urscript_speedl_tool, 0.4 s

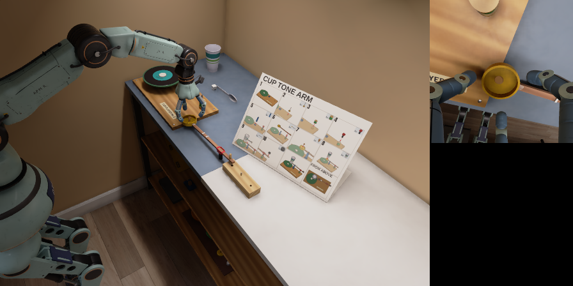R -85 832 1058, 4 100 -6, 40 -7 -91, 78, tips 0 -47 147, 41 24 146, -41 23 147. Base. Camera 1716, 2 69 73, 100 -3 0

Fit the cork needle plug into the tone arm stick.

speedl(in_tool([-0.005, -0.002, 0.055, 0.00, -0.02, 0.00]), a=5)
rq_move(115)
set_thumb([0.000, 0.000, 0.000])
set_index([0.000, 0.000, 0.000])
set_middle([0.000, 0.000, 0.000])
set_base([0.000, 0.000, 0.000])
